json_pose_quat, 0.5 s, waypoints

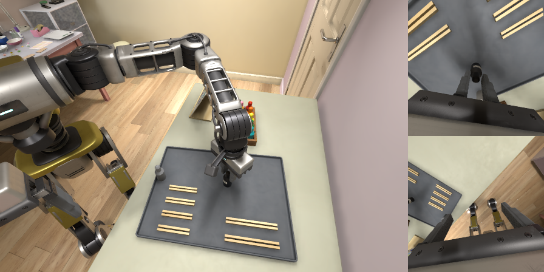R 403 16 267, 0 0 -100, 0 -100 0, 110. L 436 400 64, 0 0 -100, -100 0 0, 26. Base. Camera 623 184 560, -54 38 -75, 62 79 -4
{"right": {"position": [0.403, 0.016, 0.267], "rotation": [0.000, -1.000, 0.000, 0.000], "gripper": 0.110}, "left": {"position": [0.436, 0.400, 0.064], "rotation": [0.001, -0.708, 0.706, 0.002], "gripper": 0.026}, "base": [0.000, 0.000, 0.000]}

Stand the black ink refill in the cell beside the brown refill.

{"left": {"gripper": 0.000}}
